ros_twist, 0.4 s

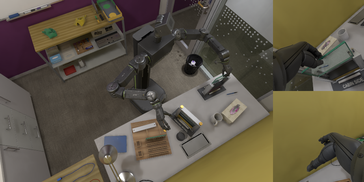R 562 -402 1296, 80 28 -53, 47 -84 27, 81, tips 13 -10 103, 18 89 104, 3 90 105, -11 90 102, -24 88 86. L 591 357 1048, 12 0 -99, -97 21 -12, 1, tips 13 -32 104, 20 -45 105, 6 -46 106, -8 -36 47, -17 -32 45. Base. Camera 620 -720 2291, -33 28 -90, 68 74 -2

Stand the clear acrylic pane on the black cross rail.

right_twist: {linear: {x: 0.000, y: 0.000, z: 0.000}, angular: {x: 0.00, y: 0.00, z: 0.00}}
right_gripper: {position: 0.081}
right_thumb: {thumb_x: 0.000, thumb_y: 0.000, thumb_z: 0.000}
right_index: {index_x: 0.000, index_y: 0.000, index_z: 0.000}
right_middle: {middle_x: 0.000, middle_y: 0.000, middle_z: 0.000}
right_ring: {ring_x: 0.000, ring_y: 0.000, ring_z: 0.000}
right_little: {little_x: 0.000, little_y: 0.000, little_z: 0.000}
left_twist: {linear: {x: 0.002, y: 0.003, z: -0.109}, angular: {x: 0.00, y: 0.00, z: -0.02}}
left_gripper: {position: 0.000}
left_thumb: {thumb_x: 0.000, thumb_y: 0.000, thumb_z: 0.000}
left_index: {index_x: 0.000, index_y: 0.000, index_z: 0.000}
left_middle: {middle_x: 0.000, middle_y: 0.000, middle_z: 0.000}
left_ring: {ring_x: 0.000, ring_y: 0.000, ring_z: 0.000}
left_little: {little_x: 0.000, little_y: 0.000, little_z: 0.000}
cmd_vel: {linear: {x: 0.000, y: 0.000}, angular: {z: 0.000}}
